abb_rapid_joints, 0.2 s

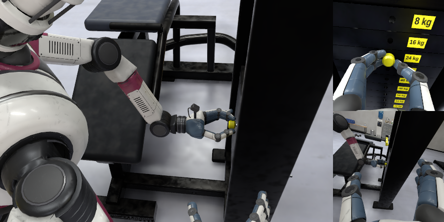R joints 128 130 57 132 -12 -36 -39, 456 -356 797, 71 67 -19, 70 -66 28, 126, tips 0 -75 145, 23 74 147, 0 74 147, -23 74 147. L joints 97 -1 36 54 -59 62 76, 745 -85 541, 73 -69 1, -69 -73 0, 20, tips 0 19 145, 23 -15 147, 0 -19 147, -23 -83 144. Torso joints 25. Camera 227 -539 1465, 33 54 -77, 80 -60 -8
T_ROB_R: MoveAbsJ [127.8,129.7,56.7,131.9,-12.1,-36.2,-38.9], vmax, fine, tool0;
T_ROB_R: g_MoveTo 126.1;
T_ROB_R: Set_thumb [0.0,-75.3,145.1];
T_ROB_R: Set_index [23.0,73.6,146.7];
T_ROB_R: Set_middle [0.0,73.6,146.7];
T_ROB_R: Set_ring [-23.0,73.6,146.7];
T_ROB_L: MoveAbsJ [96.7,-1.0,35.7,53.8,-58.8,62.4,75.9], vmax, fine, tool0;
T_ROB_L: g_MoveTo 20.2;
T_ROB_L: Set_thumb [0.0,19.2,144.7];
T_ROB_L: Set_index [23.0,-14.7,146.6];
T_ROB_L: Set_middle [0.0,-18.7,147.0];
T_ROB_L: Set_ring [-23.0,-83.3,143.6];
Set_torso [24.8];

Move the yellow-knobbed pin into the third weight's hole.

T_ROB_L: g_MoveTo 24.9;
T_ROB_L: Set_thumb [0.0,22.2,143.7];
T_ROB_L: Set_index [23.0,-17.7,145.6];
T_ROB_L: Set_middle [0.0,-21.7,146.0];
T_ROB_L: Set_ring [-23.0,-84.5,143.4];
